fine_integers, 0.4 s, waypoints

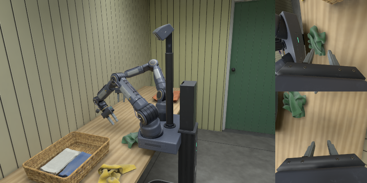R 483 -219 1032, -5 29 -96, 98 17 0, 42. L 412 43 947, -64 5 -77, 76 -11 -64, 46. Base. Camera -362 1303 1612, 39 -88 -28, -92 -39 -5
48304,-21909,103168,-18654,-22226,-2796,4192,41151,4278,94684,-19229,-16939,6441,4561,0,0,0

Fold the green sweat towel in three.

44862,-24391,103084,-17481,-22387,-3192,4192,36970,1869,89687,-14469,-20753,9315,4561,1,2,-1
